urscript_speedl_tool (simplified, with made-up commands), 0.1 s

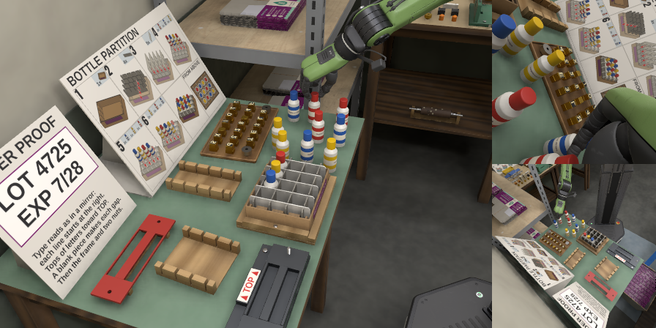R 137 607 1032, -6 93 37, -99 0 -16, 6, tips 15 31 124, 16 60 125, 6 43 70, -10 40 62. Base. Camera 688, -3 62 78, 100 5 0

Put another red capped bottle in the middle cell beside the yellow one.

speedl(in_tool([0.000, 0.000, 0.000, 0.00, 0.00, 0.00]), a=5)
rq_move(255)
set_thumb([0.000, 0.000, 0.000])
set_index([0.000, 0.000, 0.000])
set_middle([0.000, 0.001, -0.015])
set_ring([0.000, 0.000, -0.015])
set_base([0.000, 0.000, 0.00])
